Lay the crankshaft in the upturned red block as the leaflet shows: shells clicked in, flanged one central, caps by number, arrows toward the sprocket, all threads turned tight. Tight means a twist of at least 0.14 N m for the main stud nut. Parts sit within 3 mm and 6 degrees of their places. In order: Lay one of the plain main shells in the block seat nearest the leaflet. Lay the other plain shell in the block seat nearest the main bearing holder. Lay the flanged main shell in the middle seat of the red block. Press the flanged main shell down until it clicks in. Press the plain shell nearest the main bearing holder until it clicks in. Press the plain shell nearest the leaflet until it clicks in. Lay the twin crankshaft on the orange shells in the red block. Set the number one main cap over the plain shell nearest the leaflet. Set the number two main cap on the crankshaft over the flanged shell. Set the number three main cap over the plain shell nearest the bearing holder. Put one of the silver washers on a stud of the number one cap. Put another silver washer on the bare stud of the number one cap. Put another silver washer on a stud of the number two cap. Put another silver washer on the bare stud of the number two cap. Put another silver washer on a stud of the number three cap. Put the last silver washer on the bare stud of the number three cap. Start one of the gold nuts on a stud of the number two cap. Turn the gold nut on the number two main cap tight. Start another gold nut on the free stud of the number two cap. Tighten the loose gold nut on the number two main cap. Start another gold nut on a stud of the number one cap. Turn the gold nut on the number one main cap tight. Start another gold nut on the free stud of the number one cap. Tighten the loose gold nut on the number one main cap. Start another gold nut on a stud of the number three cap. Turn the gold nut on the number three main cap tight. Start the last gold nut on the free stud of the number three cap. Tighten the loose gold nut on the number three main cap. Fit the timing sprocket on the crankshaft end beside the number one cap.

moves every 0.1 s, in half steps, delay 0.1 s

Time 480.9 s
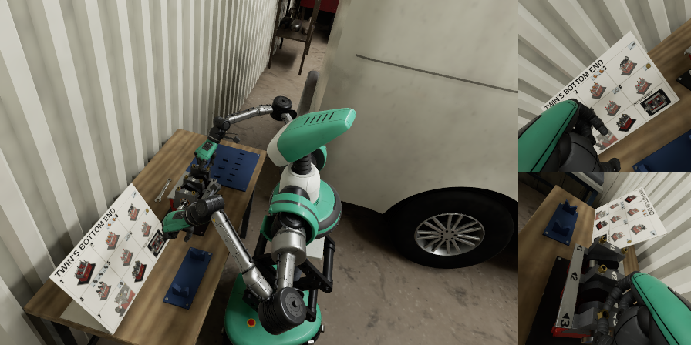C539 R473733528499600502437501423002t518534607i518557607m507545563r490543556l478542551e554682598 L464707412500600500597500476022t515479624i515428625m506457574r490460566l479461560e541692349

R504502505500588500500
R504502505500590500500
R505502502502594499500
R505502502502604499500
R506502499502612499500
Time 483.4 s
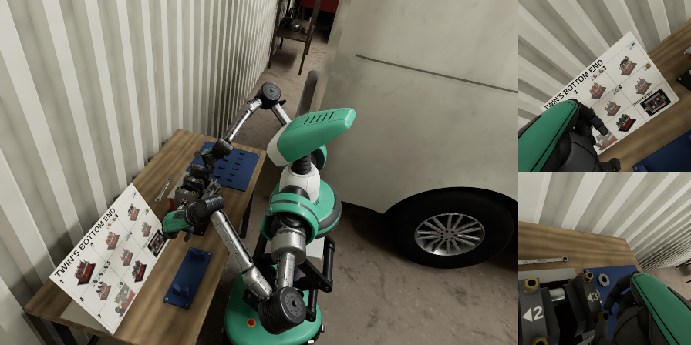C539 R474732528500600501441500581009t518529607i518562608m507545563r490543556l478542551e534657575 L464707413500600500597500476022t515479624i515428625m506457574r490460566l479461560e541693350

R500500500498384501500m500500506r500500505l500499504e587546581
R500500500497388499500m499500506r500499503l500499503
R497498499498398501500m499499505r500500502
R497500499498408501500r500500502l500501503
R497500499498414501500m500500502r500501503l500501503
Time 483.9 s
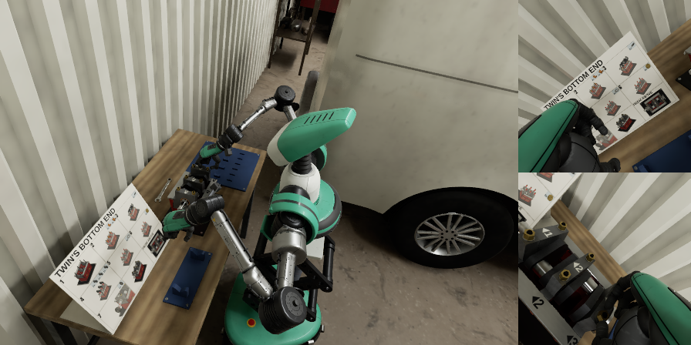C539 R474732528500600502401500489009t517530607i518563608m506544572r490541561l478539555e554668594 L464707413500600500597500476022t515479624i515428625m506457574r490460566l479461560e542692349

R497500499497416499500r500500502
R497498499497416499500m500500501r500500502e491556513
R497500499497414499500r500499501l501500501
R500502500497408499500r500499501
R499498498497402499500r500499501
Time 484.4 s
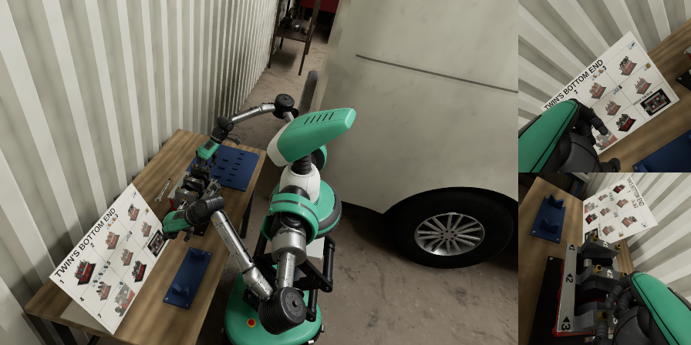C539 R474732528499600502440501420008t517530607i518564608m506543574r490541565l478540558e554680598 L464708413500600500597500476022t515479624i515428625m506457574r490460566l479461560e541693349

R500500496498394496500l500499501
R502500495498386496500e412512455
R502502495499382498500
R501506497499382498500e415502436
R503508496501382497500
